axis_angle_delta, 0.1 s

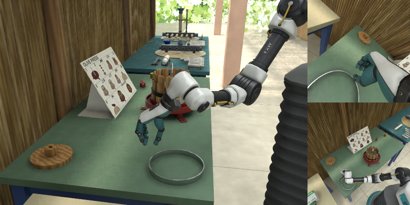R 538 -425 95, 0 0 -100, 54 -84 0, 20, tips 15 29 124, 21 64 125, 4 64 125, -12 64 121, -28 67 110. Base. Camera 1174 132 560, -71 -61 -36, -65 76 0

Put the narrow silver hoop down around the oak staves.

position: 0.1 0.0 -2.3; gripper: 2.1; thumb: -0.1 -0.1 0.0; index: 0.0 0.0 0.0; middle: 0.0 0.0 0.0; ring: 0.0 0.0 0.0; little: 0.0 0.0 0.0
base: 0.0 0.0 0.0
